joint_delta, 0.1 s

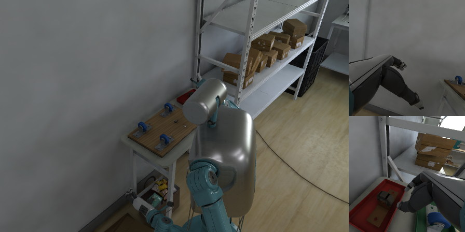R joints -17 47 51 85 14 -70 97, 259 -809 114, 43 -26 -86, -51 -86 0, 23, tips 15 20 125, 15 73 125, 7 44 74. L joints -31 32 8 135 90 -21 -8, 362 183 162, 32 -82 -47, -91 -13 -40, 96, tips 15 12 123, 21 -106 124, 4 -106 125. Torso joints 266. Base. Camera 12 957 1316, 19 -76 -63, -97 -24 0

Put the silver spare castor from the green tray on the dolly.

R423438571594521474464499t500500500i500500501m500500500 L500501501501498500502500
